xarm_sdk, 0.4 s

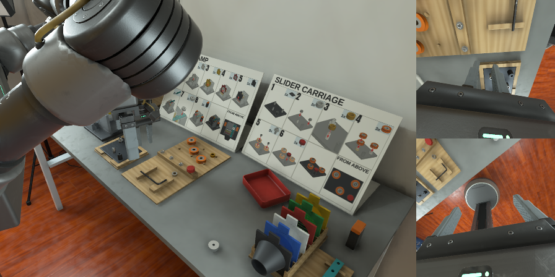R 360 -140 327, 0 0 -100, 0 -100 0, 110. L 455 209 79, 0 0 -100, -100 -8 0, 26. Base. Camera 299 -699 680, 33 77 -55, 92 -40 0
right.set_servo_cartesian([359.9, -139.9, 326.8, 180.0, 0.0, 0.0])
right.set_gripper_position(850)
left.set_servo_cartesian([455.0, 208.6, 79.1, 179.8, 0.2, -85.2])
left.set_gripper_position(199)
base.move(0.0, 0.0, 0.0)

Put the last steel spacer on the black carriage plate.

right.set_servo_cartesian([360.1, -140.6, 326.5, 180.0, 0.0, 0.0])
left.set_servo_cartesian([498.2, 121.0, 68.3, 180.1, 0.2, -108.5])
base.move(-0.1, 0.0, 0.0)
